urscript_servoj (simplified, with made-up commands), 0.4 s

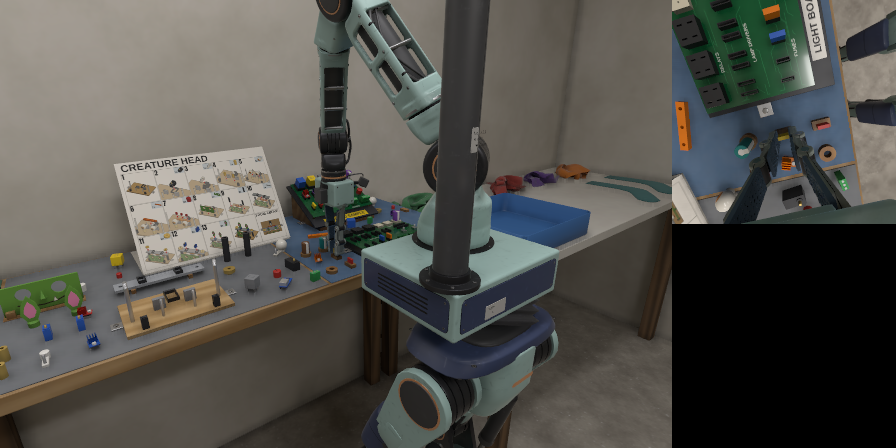R joints -34 31 -36 129 36 31 60, 399 19 36, 0 0 -100, -100 1 0, 18. Torso joints 394. Base. Camera -444 580 448, 79 -53 -33, -56 -82 -3
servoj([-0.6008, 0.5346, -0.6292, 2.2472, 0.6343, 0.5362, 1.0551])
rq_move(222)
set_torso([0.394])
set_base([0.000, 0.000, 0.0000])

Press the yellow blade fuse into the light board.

servoj([-0.7595, 0.3773, -0.8057, 2.2201, 0.4297, 0.7008, 1.2313])
rq_move(255)
set_base([0.000, 0.000, -0.0001])
